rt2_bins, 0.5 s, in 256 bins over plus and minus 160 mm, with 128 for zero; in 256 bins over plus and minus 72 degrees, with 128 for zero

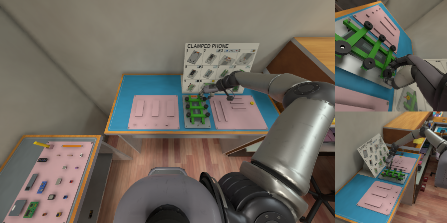R 542 -229 55, 0 0 -100, 29 96 0, 16, tips 9 25 103, 20 54 104, 6 55 105, -9 36 47. Base. Head 0 59. Camera 120 -2 602, 51 0 -86, 0 -100 0

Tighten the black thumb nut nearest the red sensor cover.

0 128 128 129 128 128 90 250 130 129 127 128 128 128 128 128 128 128 128 128 128 128 128 128 128
